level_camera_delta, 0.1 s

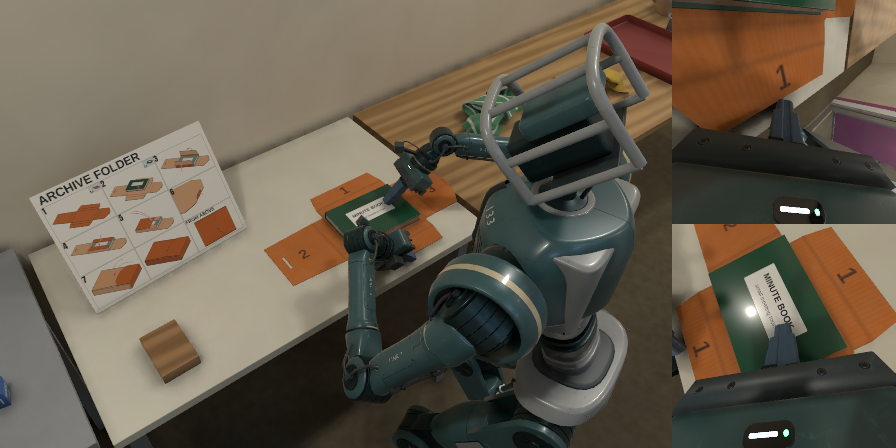R 110 1059 1156, -64 74 -21, -32 -2 95, 0. L 152 1081 971, 59 70 40, 75 -66 5, 0. Base. Camera 1098, -2 70 71, 100 3 0

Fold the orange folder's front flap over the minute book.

R502521500500500495500 L494500501526529517500 B500500500
